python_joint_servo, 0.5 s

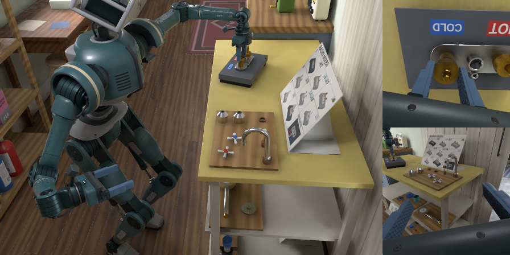R joints -14 34 51 105 124 -93 105, 333 -399 183, 52 85 -7, 84 -50 23, 110. L joints 55 93 -55 86 -89 90 163, 354 591 115, -1 1 -100, 20 98 0, 36. Torso joints 339. Base. Camera 899 -1010 952, -37 71 -60, 90 44 -5
right.servo_j([-0.242, 0.599, 0.894, 1.825, 2.164, -1.626, 1.829])
right.gripper.move(0.110)
left.servo_j([0.957, 1.617, -0.958, 1.508, -1.550, 1.577, 2.843])
left.gripper.move(0.036)
torso.move(0.339)
base.move(0.000, 0.000, 0.000)

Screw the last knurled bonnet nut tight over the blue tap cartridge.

right.servo_j([-0.242, 0.599, 0.894, 1.825, 2.164, -1.625, 1.829])
left.servo_j([0.926, 1.614, -0.987, 1.506, -1.547, 1.514, 2.843])
left.gripper.move(0.025)
